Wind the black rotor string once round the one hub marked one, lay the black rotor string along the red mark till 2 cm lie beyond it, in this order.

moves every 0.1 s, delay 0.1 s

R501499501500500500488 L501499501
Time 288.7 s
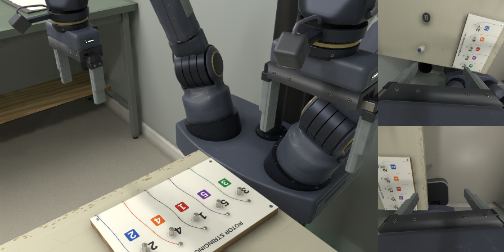C533 R448588418500600500430500571110e476532491 L538571348500600500430500571110e593531400

R504502498500495500500
R510506493500487500475
R517511489500482500500 L500500501
R523514486500481500475
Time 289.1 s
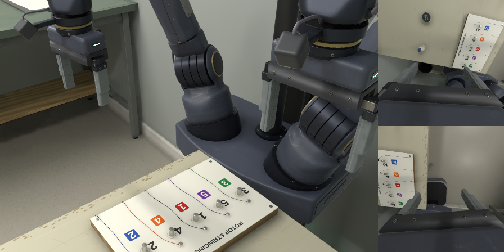C533 R452590415500600500419500559085e476532489 L538571348500600500430500571110e593531400

R525517484500481500500
R524518484499481500488
R523519484499481500500
R522520485500481500488
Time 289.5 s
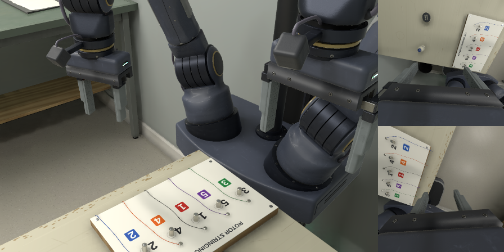C533 R462598407500600500406500533061e475533484 L538571348500600500430500571110e593531400

R522522485500480500500
R522523486500481500488
R520524487499481500500
R519525488499481500488
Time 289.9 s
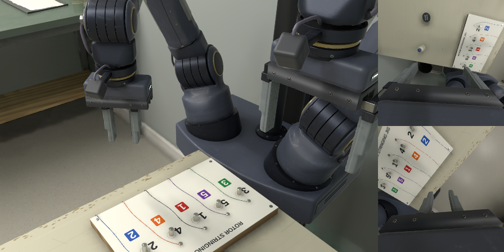C533 R471609401500600500400500504036e474535477 L538571348500600500430500571110e593531400

R517527489500481500500
R516527490500481499500
R513525491499481499500
R509519494499482500500
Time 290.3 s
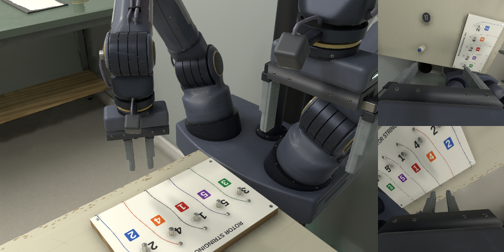C533 R478621395500600500403500475024e473538470 L538571348500600500430500571110e593531400

R505511498500486500500
R502504500500494500500
hold
hold
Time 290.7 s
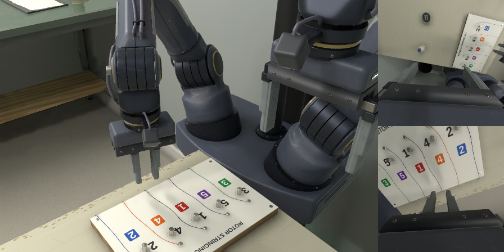C533 R479624395500600500407500463024e472539468 L538571348500600500430500571110e593531400

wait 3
R500498502
hold
hold
R500501502500499500500
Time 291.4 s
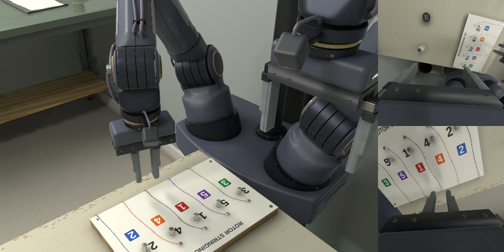C533 R479623395500600500407500464024e472539468 L538571348500600500430500571110e593531400

R500510501500492500500
R500520501500484500500
R500521501500481500500
R500516501499483500500
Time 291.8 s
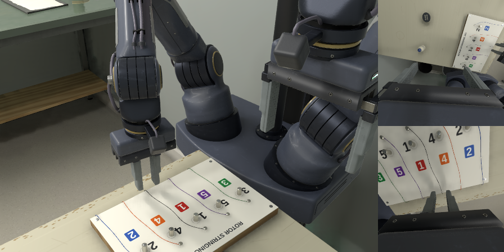C533 R479630395500600501416501446024e470541466 L538571348500600500430500571110e593531400

R501509501499490500500
R500506501500496500500
R500503501
hold
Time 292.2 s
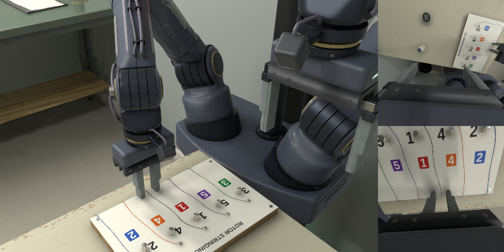C533 R479633395500600500421500438024e468542465 L538571348500600500430500571110e593531400

R500501501500500500476
hold
hold
hold
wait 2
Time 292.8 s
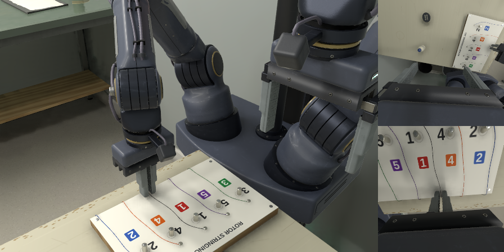C533 R479633395500600500422500438000e469542465 L538571348500600500430500571110e593531400

R501500502500501500500
R502497502500505500500
R505494503500509500500
R510494503500513500500
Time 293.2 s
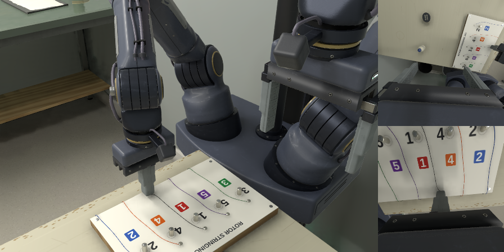C533 R480633395500600500418500442000e470541466 L538571348500600500430500571110e593531400

R514497503500516500500
R510498502500511500500
hold
hold
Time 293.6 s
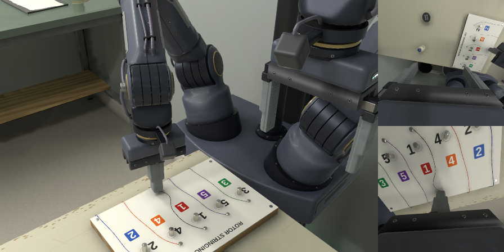C533 R484631396500600500410500457000e472540466 L538571348500600500430500571110e593531400

hold
R515499500500508500500
R530499497500516500500
R536500492499519500500
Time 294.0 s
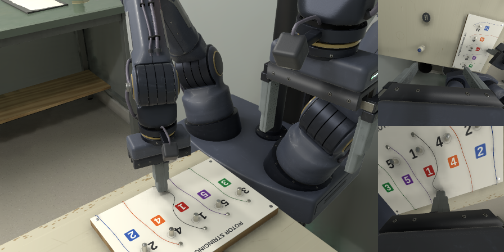C533 R490631395500600500405500468000e475539464 L538571348500600500430500571110e593531400

R534500488499519500500
R530500484500519500500
R526499481500519500500
R521499479500519500500
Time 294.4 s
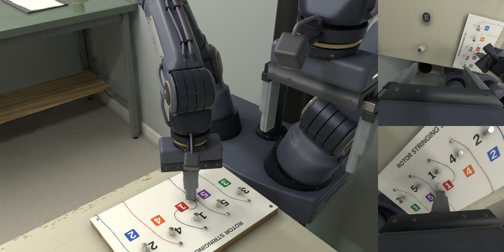C533 R503631387500600500400500497000e483540456 L538571348500600500430500571110e593531400

R517498479500519500500
R513495480500519499500
R508493480499518499500
R500493481499515500500
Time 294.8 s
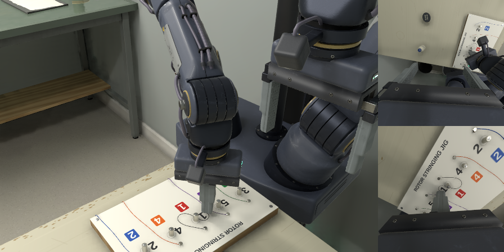C533 R509630378500600500403500525000e490543448 L538571348500600500430500571110e593531400

R493494482500509500500
R487496484500498500500
R482499489499487500500
R480501497499481500500
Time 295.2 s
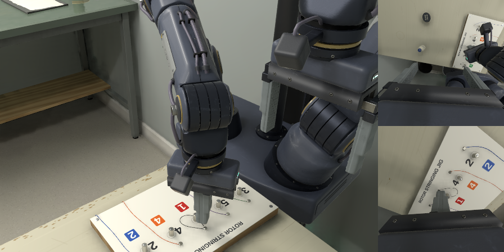C533 R504628371500600500403500524000e489547444 L538571348500600500430500571110e593531400

R478503504500480500500
R481503513500481500500
R484502520499481500500
R489501526499481500500
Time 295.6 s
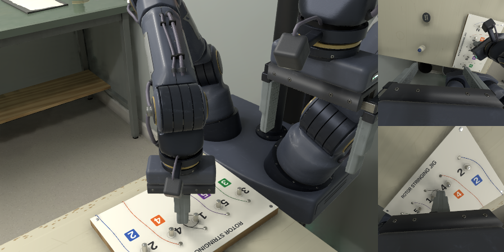C533 R496630375501600500400501494000e482546448 L538571348500600500430500571110e593531400

R491500530500481501500
R494500531500481500500
R494500529500481500500
R493502525501481500500
